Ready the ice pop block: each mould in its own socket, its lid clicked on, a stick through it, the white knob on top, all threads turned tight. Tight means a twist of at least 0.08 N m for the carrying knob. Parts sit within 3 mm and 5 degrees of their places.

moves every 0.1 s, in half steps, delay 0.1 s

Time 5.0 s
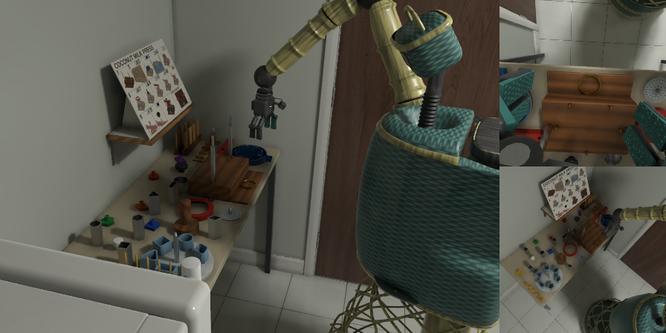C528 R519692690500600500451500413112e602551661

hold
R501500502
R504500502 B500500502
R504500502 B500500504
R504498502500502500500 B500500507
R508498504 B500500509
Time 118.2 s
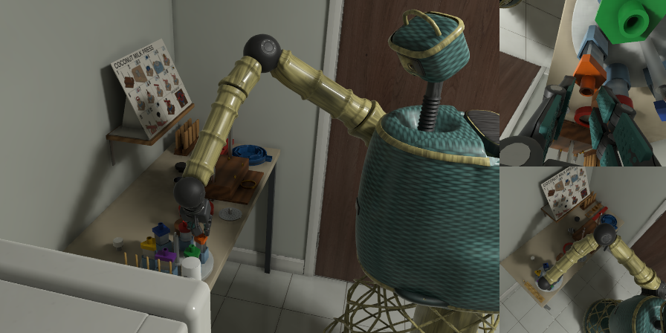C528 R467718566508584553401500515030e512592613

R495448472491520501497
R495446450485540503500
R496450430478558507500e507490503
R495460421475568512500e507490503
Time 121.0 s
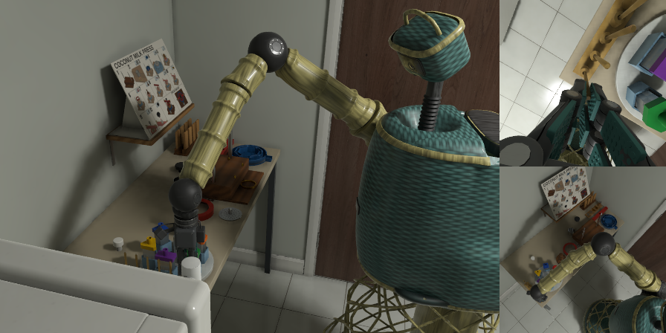C528 R462720517501600496501504600005e516587596

R502498499
R500486500
R498470501
R501456502e518476505
R502446503e523470509
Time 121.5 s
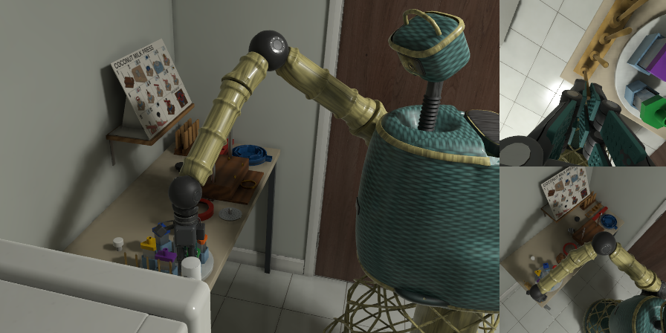C528 R462717517501600496501504600005e517585597

R503438515e523468523
R505438533502500499500e524466539
R502432557
R497430577502500499500
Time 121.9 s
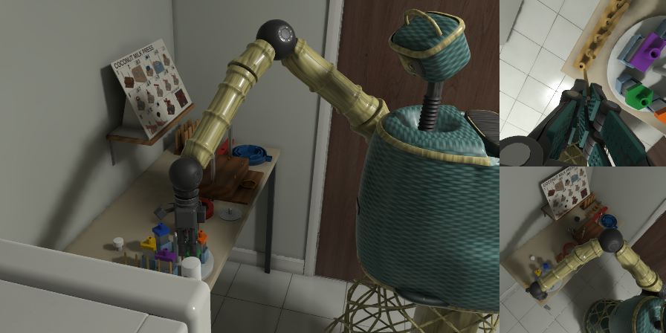C528 R463704520500600497501503600005e522578602

R481434590503500501500
R468446596
R471460604503500498500e522488572
R481472612
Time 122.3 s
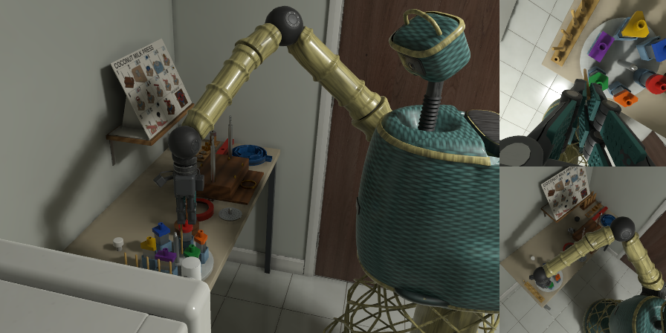C528 R459690539500600497501503600005e528572619

R493478615503500501500
R499484616504500499500
R501496608
R501506594e525498555
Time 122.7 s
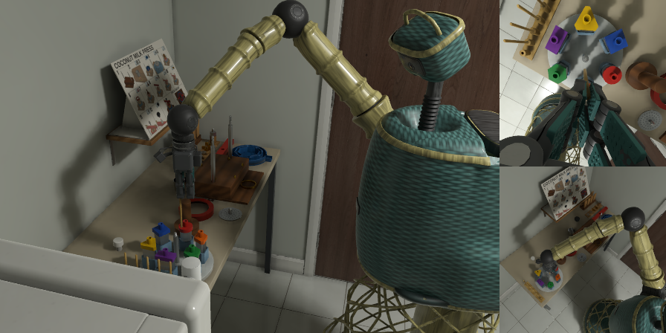C528 R457685564501600499501501600005e534570637

R501514562e516500530
R502518532e503504515
R500514510503500501500e498504504
hold
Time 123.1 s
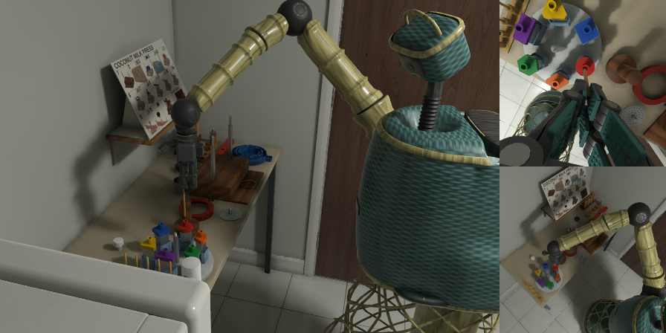C528 R457687579501600500501500600005e538571646

hold
hold
R501506497
R502514496
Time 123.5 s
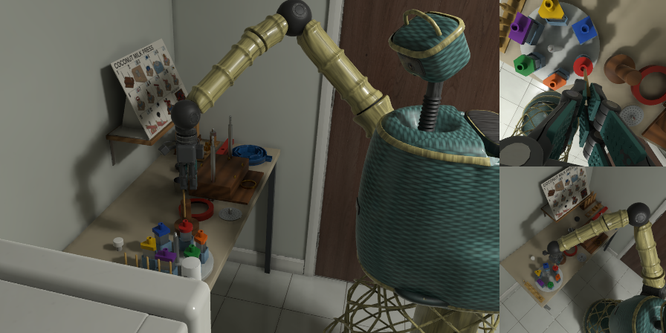C528 R457688580501600500501500600005e538571646

R502520496
R501524497
R500538500
R500552500
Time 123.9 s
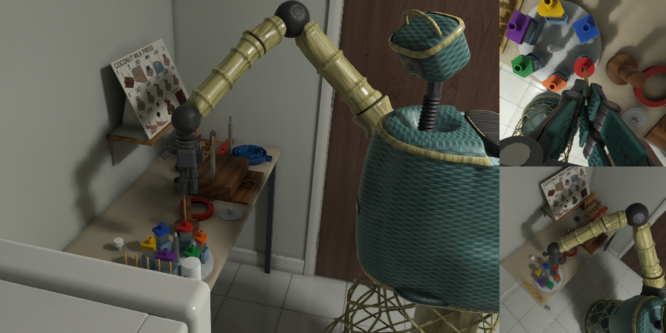C528 R457692579501600500501499600005e536572645

R502566499
R502572499
R500572500
R500566500e472522480
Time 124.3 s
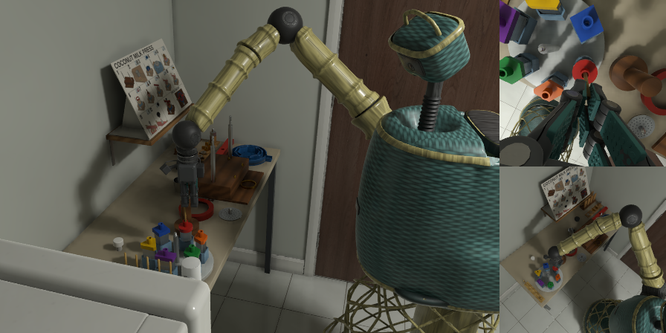C528 R458706579501600501501499600005e530578644

R500548500e480514482
R502528499e489510491
R503512501e493508497
R500504500
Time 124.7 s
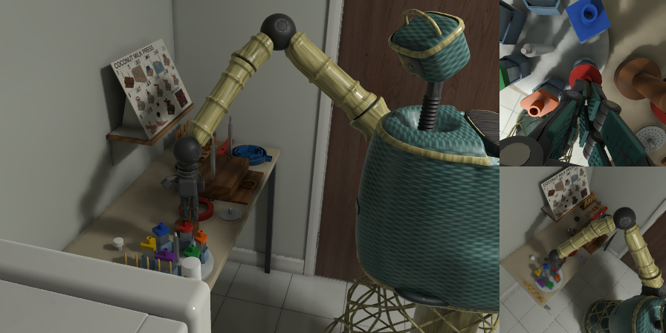C528 R458717579501600501501499600005e525582641

R500504500502500499500
hold
R500500500500500500500
R500500500
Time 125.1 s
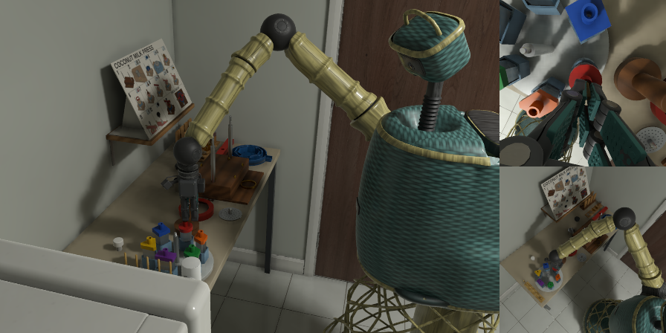C528 R458717579501600501501499600005e525581640

hold
hold
R500500500500500500513
R500500500
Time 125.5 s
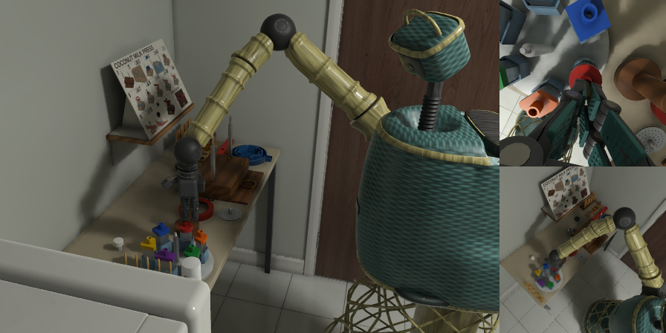C528 R457717579501600501501499600005e525582641

hold
hold
hold
R502488499
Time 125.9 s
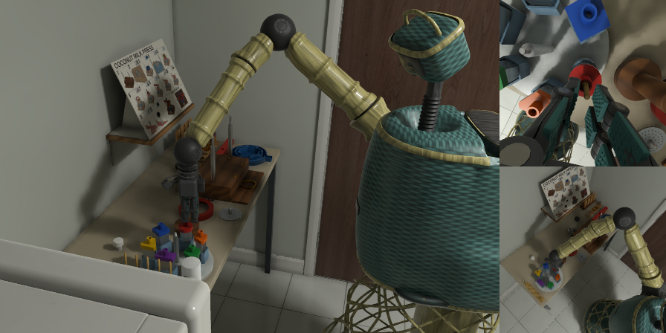C528 R457717579501600501501499600019e525582641

R502476499502500499500
R502460499
R499450496500500500509
R497448473
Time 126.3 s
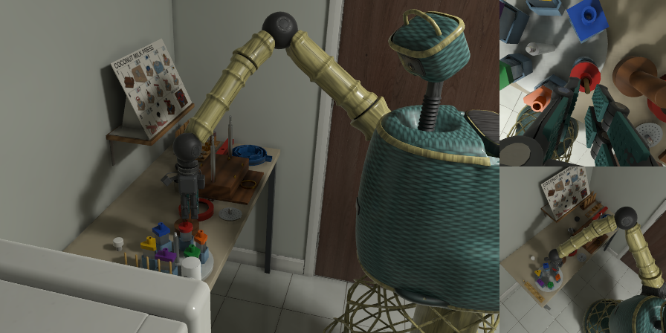C528 R458712579501600501501499600019e527579641

R495456446
R490468413
R488478390497500499500e480498427
R490488381
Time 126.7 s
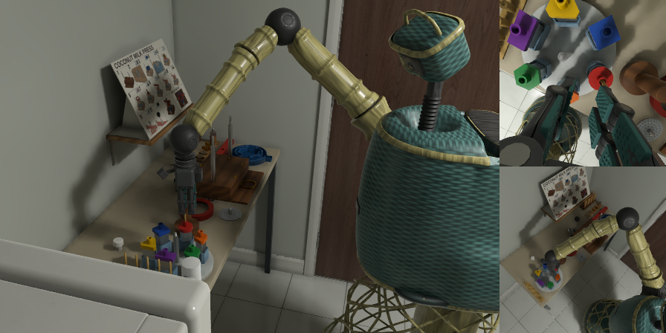C528 R456702568501600501501499600028e528577635

R492492380
R495498378496500501500
R498502379
R500510389497500502500e481516421
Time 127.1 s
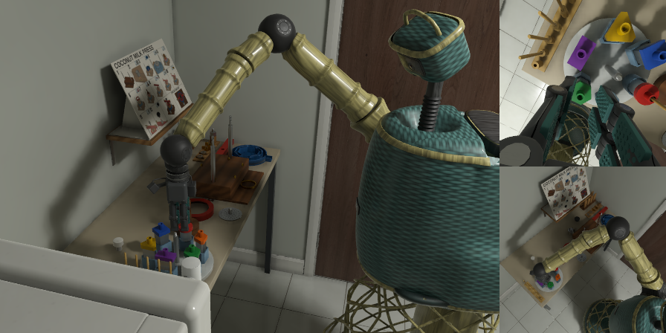C528 R454701541501600499501501600028e522579617

R499518402497500502500e481520426
R499526433e485520450
R499528469e488518475
R499518491e493510493
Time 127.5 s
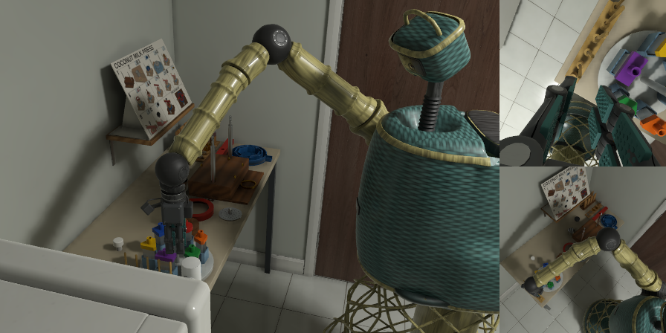C528 R454704520501600498501502600028e518583602

Re498502501
R502500499
hold
R500502500498500501491
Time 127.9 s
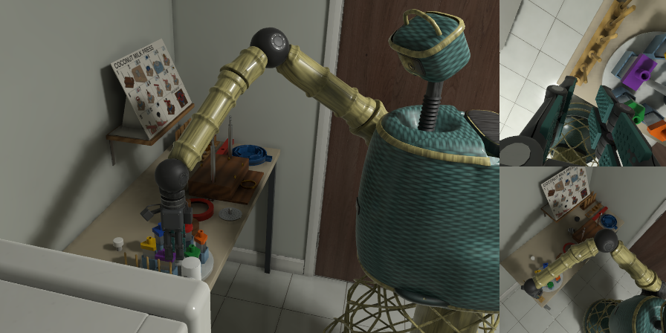C528 R454707519500600497501503600028e517585600

R500510500
R500522500499500498500
R502540499
R501554497
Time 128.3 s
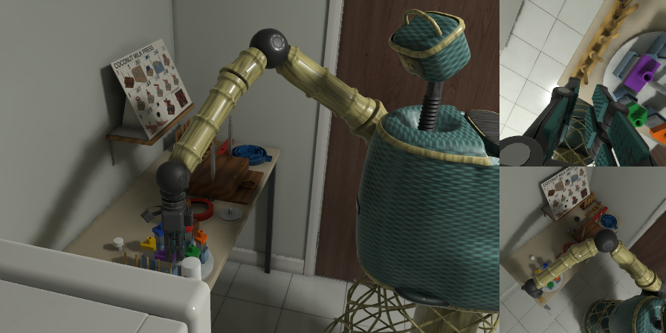C528 R454709519500600496501504600019e516586601

R501548497e488520482
R500534500
R502518499
R500506500500500500481
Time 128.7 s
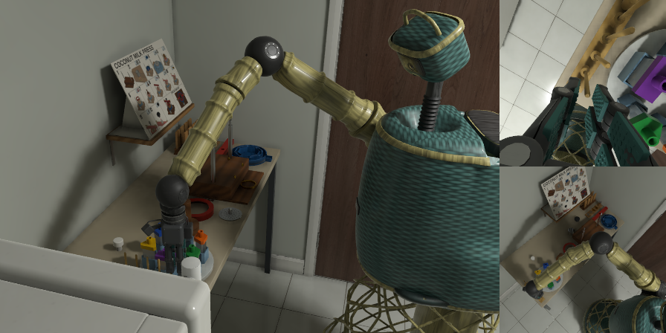C528 R454719519501600496501504600019e513591598

hold
hold
hold
hold
